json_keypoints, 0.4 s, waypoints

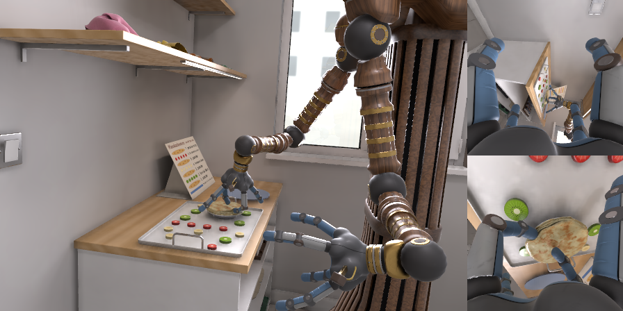R 514 -75 53, 19 -20 -96, 67 -69 27, 46, tips 0 -33 163, 142 0 161, 0 33 163, -146 0 157. L 239 561 142, 92 -31 -25, 39 62 67, 195, tips 0 110 179, 110 0 179, 0 -110 179, -110 0 179. Base. Camera 213 1417 512, 20 -97 -16, -98 -21 5
{"right": {"points": [491.1, -51.4, 167.9, 491.9, -52.3, 43.5, 535.8, -98.0, 61.5], "thumb": [0.0, -32.9, 163.2], "index": [141.6, 0.0, 161.5], "middle": [0.0, 32.7, 163.3], "ring": [-145.7, 0.0, 157.2]}, "left": {"points": [128.6, 598.0, 172.7, 281.1, 628.5, 215.1, 196.3, 494.0, 69.7], "thumb": [0.0, 109.7, 178.9], "index": [109.7, 0.0, 178.9], "middle": [-0.4, -110.0, 178.8], "ring": [-109.8, 0.0, 178.8]}, "base": [0.0, 0.0, 0.000]}

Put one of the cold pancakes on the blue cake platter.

{"right": {"points": [501.5, -63.1, 168.9, 498.3, -59.5, 45.7, 536.7, -99.5, 56.5], "thumb": [0.0, -27.7, 163.0], "index": [145.2, 0.0, 157.7], "middle": [0.0, 25.7, 162.9], "ring": [-145.5, 0.0, 157.0]}, "left": {"points": [128.5, 597.8, 172.6, 281.0, 628.3, 215.2, 196.5, 493.9, 69.7], "middle": [0.0, -109.8, 178.8]}, "base": [0.1, 0.0, 0.000]}
